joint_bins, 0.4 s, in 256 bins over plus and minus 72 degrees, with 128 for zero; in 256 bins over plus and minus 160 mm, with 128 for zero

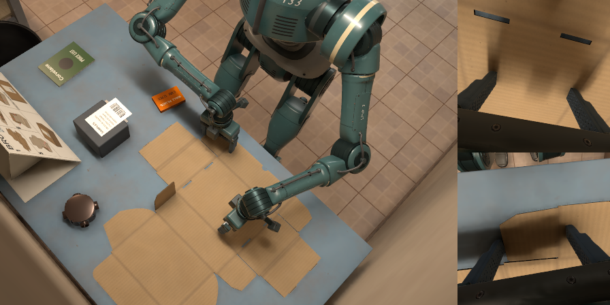R joints 55 9 -93 96 56 -85 85, 317 47 14, -1 3 -100, -8 100 3, 91. L joints 28 33 -29 85 52 -93 -71, 469 249 17, -1 -21 -98, 100 -5 0, 104. Torso joints 433. Base. Camera 912 447 1359, -39 -23 -89, -66 75 9

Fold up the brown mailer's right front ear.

130 129 124 137 118 127 138 208 128 128 128 128 128 128 128 241 128 128 128 128
